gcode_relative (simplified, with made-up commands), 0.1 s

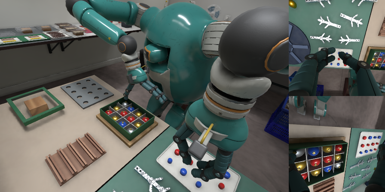R 281 116 95, -14 41 -90, -28 86 43, 126, tips 0 -102 126, 12 100 130, -12 102 129. L 403 441 208, 0 0 -100, 21 -98 0, 7, tips 0 13 146, 12 -12 147, -12 -12 146. Base. Camera 601 502 478, -52 -63 -58, -81 58 10

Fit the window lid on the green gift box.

T1 G91 G1 X0.1 Y-0.9 Z-2.0
T2 G91 G1 X0.0 Y0.0 Z0.0 A0.0 B0.0 C0.0 S7.1
